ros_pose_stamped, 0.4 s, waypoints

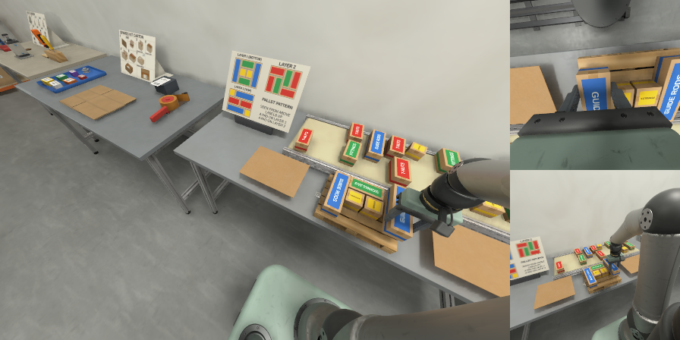R 384 -84 63, 0 0 -100, 1 100 0, 55. Base. Camera -1 188 549, 55 32 -78, 50 -86 0
pose: {position: {x: 0.3840, y: -0.0836, z: 0.0629}, orientation: {x: 0.005, y: 1.000, z: 0.002, w: 0.001}}
gripper: {position: 0.0548}
base: {forward: 0.0000, left: 0.0000, turn_left: 0.000}

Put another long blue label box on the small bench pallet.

pose: {position: {x: 0.3838, y: -0.0835, z: 0.0236}, orientation: {x: 0.006, y: 1.000, z: 0.003, w: 0.004}}
gripper: {position: 0.0459}
